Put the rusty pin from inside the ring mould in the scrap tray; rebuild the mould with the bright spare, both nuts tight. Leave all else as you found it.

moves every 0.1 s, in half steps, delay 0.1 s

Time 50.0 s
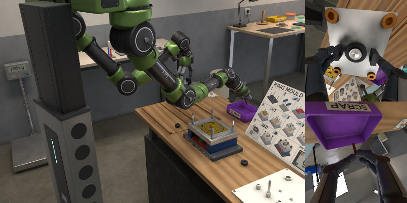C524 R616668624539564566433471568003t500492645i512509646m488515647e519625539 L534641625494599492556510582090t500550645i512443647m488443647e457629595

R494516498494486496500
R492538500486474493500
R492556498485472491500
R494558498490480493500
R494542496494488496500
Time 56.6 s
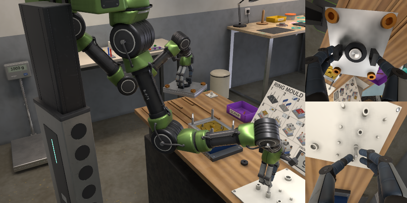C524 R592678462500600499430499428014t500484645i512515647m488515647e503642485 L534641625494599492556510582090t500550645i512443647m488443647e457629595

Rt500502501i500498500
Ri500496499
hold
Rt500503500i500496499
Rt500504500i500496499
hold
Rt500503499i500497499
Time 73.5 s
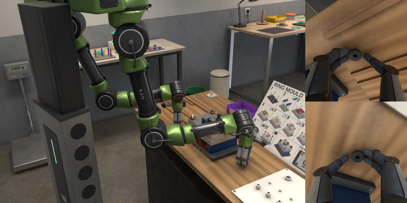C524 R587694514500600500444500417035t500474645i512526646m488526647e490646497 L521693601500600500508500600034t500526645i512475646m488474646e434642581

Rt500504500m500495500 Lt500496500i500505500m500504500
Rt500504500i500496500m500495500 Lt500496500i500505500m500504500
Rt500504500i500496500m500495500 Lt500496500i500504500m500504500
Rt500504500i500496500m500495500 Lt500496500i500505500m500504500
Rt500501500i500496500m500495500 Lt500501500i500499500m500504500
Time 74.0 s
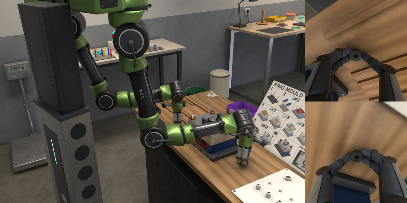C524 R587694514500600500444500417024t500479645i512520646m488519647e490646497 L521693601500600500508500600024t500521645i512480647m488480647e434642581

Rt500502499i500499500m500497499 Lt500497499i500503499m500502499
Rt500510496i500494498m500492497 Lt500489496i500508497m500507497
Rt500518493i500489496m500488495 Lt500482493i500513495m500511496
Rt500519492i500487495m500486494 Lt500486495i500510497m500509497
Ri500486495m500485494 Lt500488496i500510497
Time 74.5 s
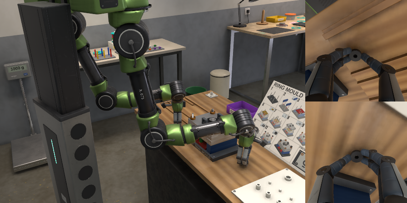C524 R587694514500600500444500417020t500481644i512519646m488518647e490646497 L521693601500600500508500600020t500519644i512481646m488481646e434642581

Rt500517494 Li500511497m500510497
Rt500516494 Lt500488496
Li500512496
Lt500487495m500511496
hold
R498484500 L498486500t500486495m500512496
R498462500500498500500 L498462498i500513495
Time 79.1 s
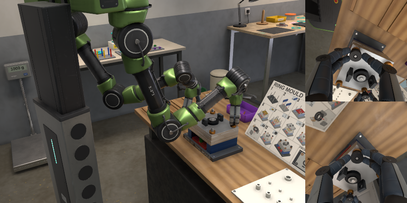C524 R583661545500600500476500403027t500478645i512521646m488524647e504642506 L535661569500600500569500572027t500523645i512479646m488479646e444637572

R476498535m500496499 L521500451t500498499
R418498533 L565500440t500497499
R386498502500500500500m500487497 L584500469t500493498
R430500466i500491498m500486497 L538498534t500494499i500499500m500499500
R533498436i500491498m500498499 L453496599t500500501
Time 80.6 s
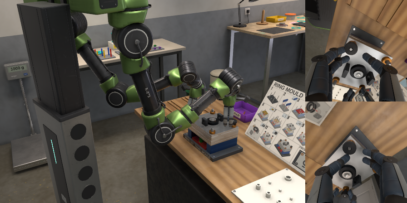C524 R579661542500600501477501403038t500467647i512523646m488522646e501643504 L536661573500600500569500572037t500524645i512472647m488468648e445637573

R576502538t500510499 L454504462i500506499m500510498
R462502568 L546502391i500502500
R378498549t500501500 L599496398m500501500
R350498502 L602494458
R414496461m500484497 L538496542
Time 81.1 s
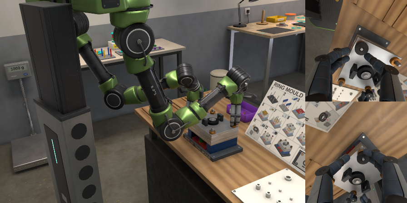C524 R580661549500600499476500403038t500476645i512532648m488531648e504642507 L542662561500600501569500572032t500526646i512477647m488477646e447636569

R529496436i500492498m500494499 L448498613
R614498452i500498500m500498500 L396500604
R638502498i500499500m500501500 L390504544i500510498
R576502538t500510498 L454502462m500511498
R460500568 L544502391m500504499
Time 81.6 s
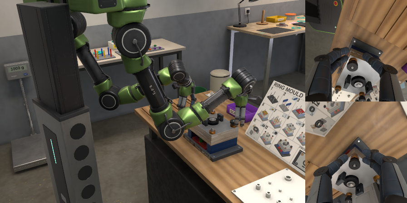C524 R590661545499600500476500403031t500475645i512523647m488523646e510640506 L530661573501600500569500572030t500524645i512477647m488476647e440640574

R377498551t500501500 L597498399m500501500
R350498502 L602496458
R414498461m500484498 L538494542
R528498434i500492498m500494499 L448496613
R614498452i500498499m500498500 L396500604
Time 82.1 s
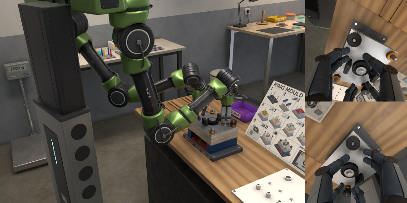C524 R574661544500600500476500403030t500476645i512523647m488522646e496645503 L542661567500600500569500572034t500524645i512468648m488477647e450634571

R638500498 L388504546
R576502538t500510498m500501500 L454504464m500510498
R460500568 L544502391i500501500
R377498551t500501500 L597498399
R350496502 L602494458
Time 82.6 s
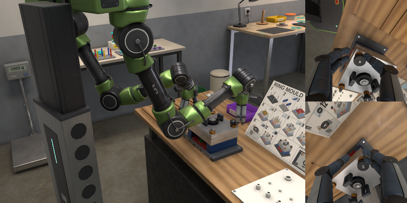C524 R583662549500600499476499403037t500476645i512525647m488536648e504642507 L539662562500600500569500572034t500528646i512477646m488477647e447636569

R414496461m500485498 L538496542
R528498434i500492499m500494499 L448496613
R614500452i500497500m500498500 L394500604
R638500498i500499500 L388504546i500510498
R576502540t500510498m500501500 L454504464
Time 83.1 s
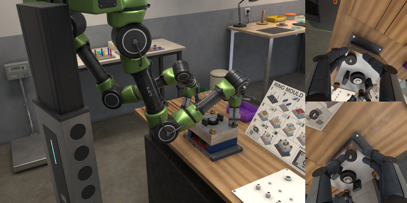C524 R586661542500600500476500403033t500472646i512523646m488522646e506642505 L532661575501600500569500572032t500524645i512475647m488474647e441639574

R460500570 L544502391
R377498551 L599498398i500501500m500501500
R350498502 L602494458i500500501
R414496461m500484498 L536496544
R526496434i500492498m500494499 L448496613
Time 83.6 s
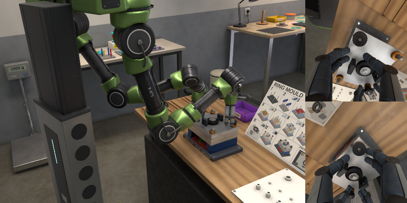C524 R572662547500600500476500403031t500476645i512525647m488525647e495645504 L545661563500600501569500572030t500524645i512477647m488477647e453633569

R612498452i500497500m500498500 L394500604
R638502498i500499500 L390504544i500510497
R578502538 L454504464i500506498m500510498
R462500568 L544502393i500502499
R378498549t500501500 L595498401
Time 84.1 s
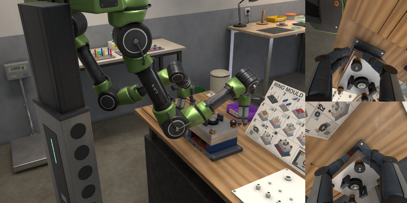C524 R590662546499600500476500403030t500476645i512523646m488523647e510640506 L531662571500600500569500572030t500524645i512477646m488477647e439640574

R356498502 L598494461
R418496460m500484497 L536494542
R523496437i500492499m500494499 L454496607
R600498454i500498500m500499500 L405500595
R618502502 L400504538
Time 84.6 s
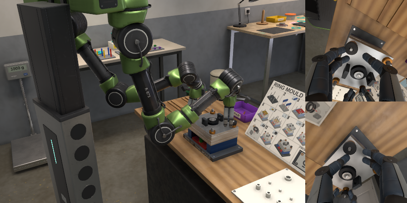C524 R576662543499600501476500403032t500473646i512523647m488522646e496645503 L540661570500600499569500572036t500524645i512468648m488473647e450634571

R568502538 L456504464
R471502564t500505499 L533502404
R400498544t500501500 L580498416m500501500
R376498501 L586496469
R426496460m500485497 L536496542t500495499
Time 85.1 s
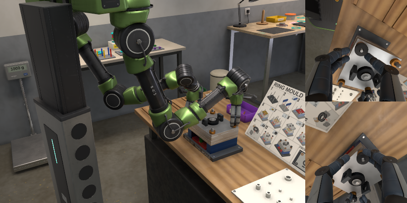C524 R578662548500600500476500403035t500476645i512529648m488528648e499644505 L543662561500600501569500572031t500525646i512477646m488477647e450634568

R515496441i500493498m500494498 L459496598
R588498457m500498500 L413500587
R610500504i500499500 L406504533
R568502538t500509498 L458504464m500510498
R473502564m500501500 L533502406m500504499
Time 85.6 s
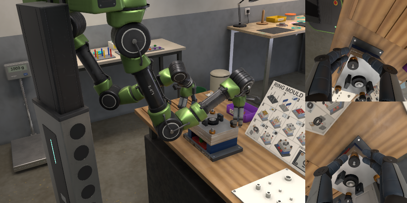C524 R588662545499600500476500403031t500475646i512523647m488522647e508641506 L531662572501600500569500572030t500524645i512477647m488476647e440639573

R402498543 L578498416m500501500
R374498501t500500501m500494499 L586494469
R424496460t500500501m500484497 L536494542
R515496439i500492498m500493499 L461496598t500499500
R584498457i500498499m500498499 L416500585
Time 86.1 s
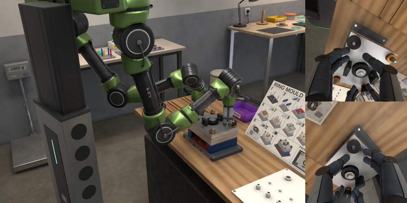C524 R575662543500600500476500403029t500476646i512524647m488522646e497645503 L542661568500600500569500572034t500524645i512468648m488477647e450635571

R598500503m500501500 L416502531
R558500533t500510497 L460504472i500506499m500510498
R481500549t500506498 L524500429i500502500
R442496531500480498500t500501499 L545498441502480502500m500501500
R450496503500442500500 L527494488500442500500i500499500
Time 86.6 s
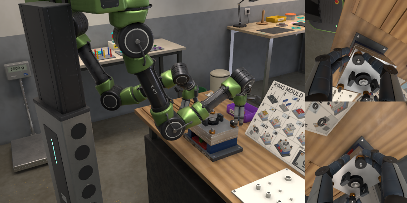C524 R583662548500600500479500402033t500477645i512523646m488531648e504642506 L537662565500600500567500574033t500528646i512478647m488477647e446636570

R479496489502430500500m500490498 L501496522500430498500
R495496490502450500500m500493499 L494498528500450498500t500496499
Rm500498500 Lt500496499
R498498498500494500500 L498498504500494500500t500499500
hold
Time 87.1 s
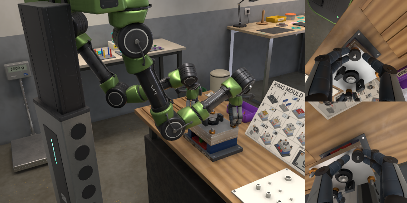C524 R580662546500600500510500401030t500476645i512524646m488523646e506642506 L538662569500600500541500591029t500523645i512477647m488477647e450634570

hold
Lt500501500
L496498500
Rt500504500i500495500m500495500 Lt500495500i500505500m500506500
Lt500495500
Rm500498500 Li500505500m500506500
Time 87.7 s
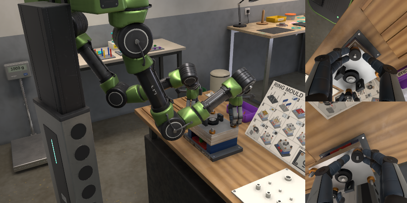C524 R581662546500600500510500401027t500478645i512522646m488522647e507642506 L538662568500600500541500591026t500522645i512478647m488479647e450634570

Rt500504500i500501500m500501499 Lt500495500i500499500m500501499
Rt500504501i500501500m500501500 Lt500494498i500504498m500505498
Rt500504499i500495499m500494499 Lt500488495i500509497m500510496
Rt500509496i500489497m500488497 Lt500485493i500514495m500515495
Rt500513493i500485495m500484495
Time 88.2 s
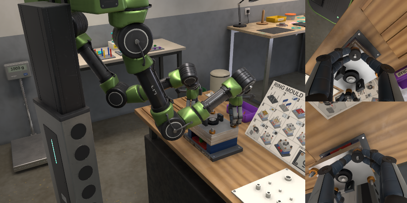C524 R581662546500600500510500401023t500481646i512521647m488522647e507642506 L538662568500600500541500591021t500519645i512479646m488480647e450634570

Rt500513494
Rt500514494m500486495
Rt500514495 Li500512496
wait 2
R498496500500516500500 L496498500500516500500
R498496500500532500500 L496498500500532500500
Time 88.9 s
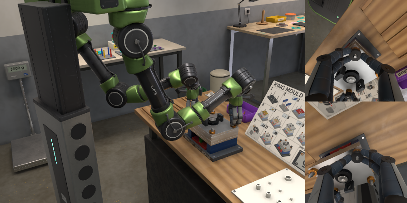C524 R581662546500600500510500401020t500482644i512519646m488519646e507642506 L538662568500600500541500591020t500518645i512481646m488481647e450634570

R498496500500544500500 L496498500500544500500
R498496500500548500500 L496498500500546500500
R496496500500548498500 L496498500500548500500
R496496500500548498500 L496498500500548500500
R496496500500548498500 L496498500500550500500
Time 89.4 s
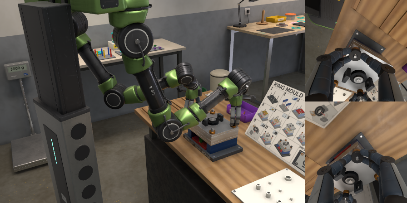C524 R581662546500600500478500402020t500482645i512517646m488521647e502643505 L538662568500600500568500574020t500518644i512480646m488482646e446636571

R494496500500550500500i500491497m500484495 L496498500500550498500
R492496502500550500500 L496498500500550498500
R492496502500550500500 L496498500500550498500
R492496502500550500500 L496498500500550500500
R492496502500546500500 L496496502500546500500
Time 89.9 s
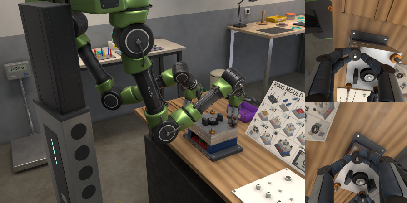C524 R582662545500600500448500415019t500482644i512515646m488521647e499644505 L538662568500600500588500548020t500518644i512480646m488483646e443638573

R492496504500534500500 L496498502500532500500i500514496m500510497
Ri500494497m500483494
L494498506500506498500
hold
hold
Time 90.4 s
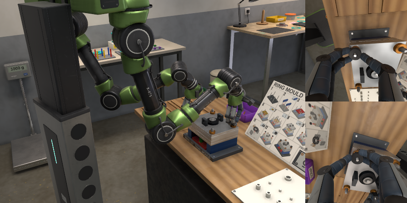C524 R582662545500600500431500428019t500482644i512515645m488521647e497644505 L538662567500600500596500528019t500518644i512479647m488484646e441639574

hold
Rt500507497i500497499m500491497 L494496506t500493498i500508498m500504499
R490494505t500499500i500499500m500499500 Lt500499500i500501500m500501500
Rt500498500i500501500m500501500 Lt500502500i500498500m500499500
R490492505t500497500i500503500m500503500 L494494506t500503500i500497500m500497500
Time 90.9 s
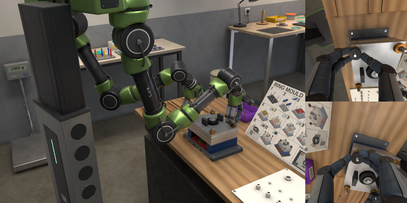C524 R582662545500600500431500428021t500481645i512516646m488522647e497644505 L538662567500600500596500528021t500519645i512478647m488483647e441639574

R492484504t500497500i500503500m500504500 L494486504t500503500i500496500m500496500
R494474502t500492500i500508499m500508499 L496476502t500508500i500493500m500490499
R498464500t500484501i500518500m500514500 L498466500t500519500i500485500m500480499
R502456496t500480501i500526500m500518500 L498460498t500522501i500482500m500476499
R505444488i500519501m500514500 L494448496t500516501i500486500m500483500
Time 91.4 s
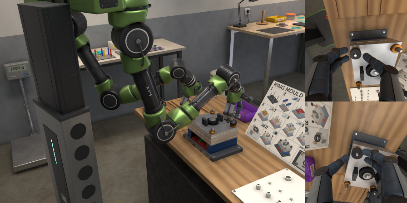C524 R581657546500600500430500428045t500469645i512529646m488532647e499644506 L538658568501600500596499528047t500532645i512468647m488469647e443638574

R507430480t500491500i500509500 L490434495m500492500
R512420469t500496500 L482422493t500502500
R516414461 L477414489
R520416455 L475414487
R520420455 L473418487
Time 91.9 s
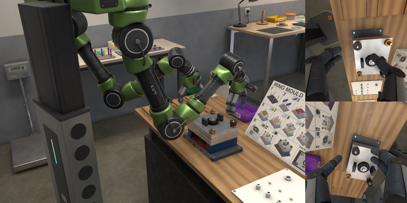C524 R584642540500600500430500428069t500456646i512543647m488543647e509640507 L535642567501600500596499528069t500544646i512457647m488457647e448635573

R518432459 L475428489
R514444467 L477442491500500502500
R509464477 L486462495
hold
hold
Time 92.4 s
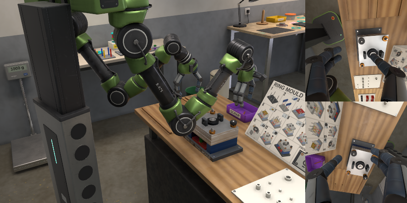C524 R588630532500600500430500428069t500456646i512543647m488543647e518637507 L531630565500600500596500528069t500544646i512457647m488457647e452633571

hold
hold
R496498500
hold
hold
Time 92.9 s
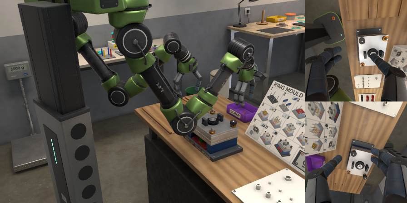C524 R588629532500600500430500428069t500456646i512543647m488543647e518637507 L531629565500600500596500528069t500544646i512457647m488457647e452633571

hold
hold
hold
hold
hold
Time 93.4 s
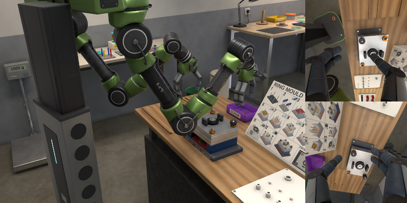C524 R588629532500600500430500428069t500456646i512543647m488543647e518637507 L531629565500600500596500528069t500544646i512457647m488457647e452633571

done
